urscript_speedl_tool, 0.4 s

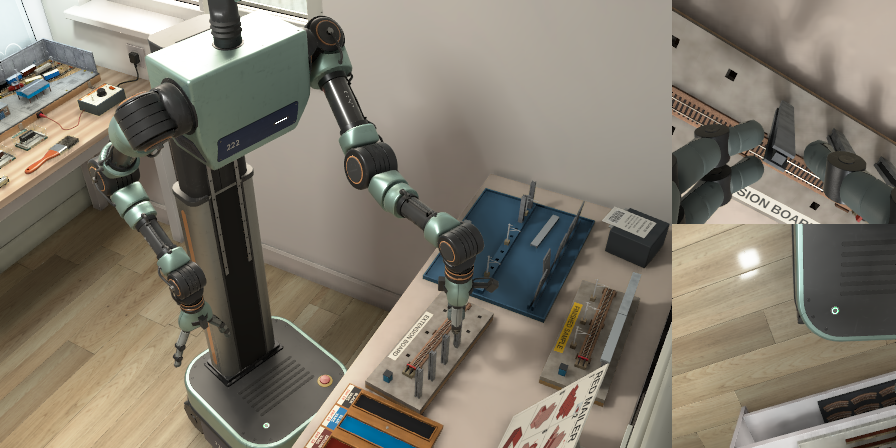R -403 1469 1295, 0 100 0, 72 0 69, 126, tips 0 -75 146, 12 74 147, -12 74 147. L 217 1248 1152, 3 100 3, -14 4 -99, 23, tips 0 20 146, 12 -20 146, -12 -19 147. Base. Camera 2139, -3 64 77, 100 4 0

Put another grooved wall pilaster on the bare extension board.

speedl(in_tool([0.000, 0.000, 0.000, 0.00, 0.00, 0.00]), a=5) # right
rq_move(0) # right
set_thumb([0.000, 0.000, 0.000]) # right
set_index([0.000, 0.000, 0.000]) # right
set_middle([0.000, 0.000, 0.000]) # right
speedl(in_tool([0.004, -0.006, -0.048, -0.03, -0.01, 0.00]), a=5) # left
rq_move(211) # left
set_thumb([0.000, 0.000, 0.000]) # left
set_index([0.000, 0.000, 0.000]) # left
set_middle([0.000, 0.000, 0.000]) # left
set_base([0.000, 0.000, 0.000])
